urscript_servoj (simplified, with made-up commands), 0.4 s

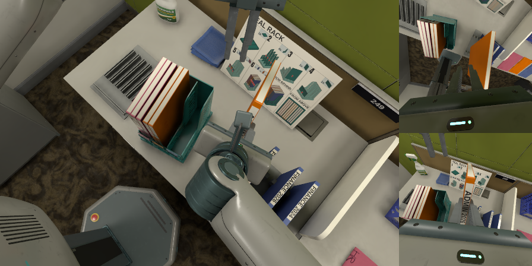R joints 118 35 -108 129 -115 63 83, 603 -67 559, 60 26 -76, 37 -93 -3, 18. L joints 106 15 -88 57 -59 105 -92, 675 57 626, -27 -22 -94, 64 -77 0, 22. Torso joints 905. Camera 413 -141 1139, 17 21 -96, 77 -63 0
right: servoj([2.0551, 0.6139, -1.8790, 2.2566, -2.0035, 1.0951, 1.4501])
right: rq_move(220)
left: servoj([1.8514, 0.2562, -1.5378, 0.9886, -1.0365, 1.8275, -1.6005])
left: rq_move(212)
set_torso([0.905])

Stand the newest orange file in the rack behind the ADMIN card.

right: servoj([1.9451, 0.6623, -1.8614, 2.3659, -2.3463, 0.9661, 1.4254])
right: rq_move(255)
left: servoj([1.8493, 0.2606, -1.5377, 1.0004, -1.0367, 1.8213, -1.5950])
